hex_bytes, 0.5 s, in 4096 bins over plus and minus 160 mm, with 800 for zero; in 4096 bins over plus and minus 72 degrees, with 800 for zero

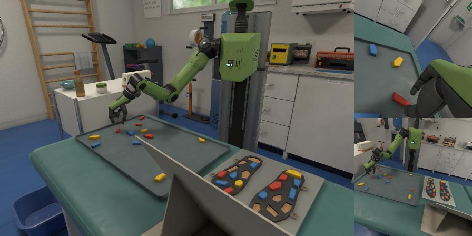R -296 400 986, -4 100 3, -98 -3 -17, 12, tips 15 28 124, 15 66 125, 7 43 74, -10 40 66. Base. Camera 452, -1 36 93, 100 2 0

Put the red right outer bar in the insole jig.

84784294A81A81E80ADF1800800800800800800800800800800800800800800800
